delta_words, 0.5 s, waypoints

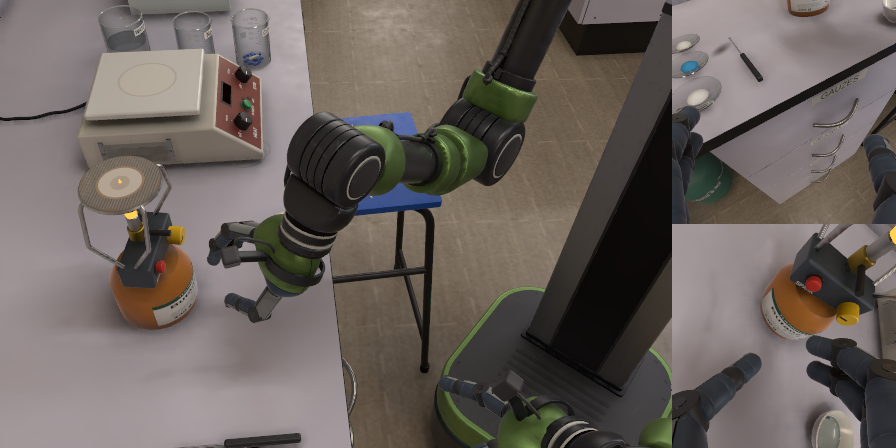R -125 614 470, -66 71 27, -25 -54 80, 36, tips 0 -27 146, 12 26 147, -12 26 147. L 108 665 299, -80 53 28, 44 21 87, 126, tips 0 75 145, 12 -74 147, -12 -74 147. Camera 724, 1 74 67, 100 -1 0

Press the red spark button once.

R right 70 up 50 near 4 tipaway 0 open 88t500452499i500544501m500545501 L down 1 tipaway 0
